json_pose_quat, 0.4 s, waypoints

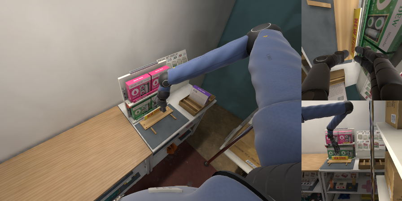R 726 -217 1026, 37 -4 -93, 85 43 32, 15, tips 0 -19 176, 15 18 178, -15 18 178. Base. Camera 136 -24 1745, 68 -14 -72, -20 -98 0
{"arm": {"position": [0.726, -0.217, 1.026], "rotation": [0.170, 0.528, 0.827, 0.086], "gripper": 0.015, "thumb": [0.000, -0.019, 0.176], "index": [0.015, 0.018, 0.178], "middle": [-0.015, 0.018, 0.178]}, "base": [0.000, 0.000, 0.000]}

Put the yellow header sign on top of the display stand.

{"arm": {"position": [0.768, -0.193, 0.970], "rotation": [0.135, 0.534, 0.833, 0.053], "thumb": [0.000, -0.020, 0.177], "index": [0.015, 0.019, 0.178]}, "base": [0.000, 0.000, -0.001]}
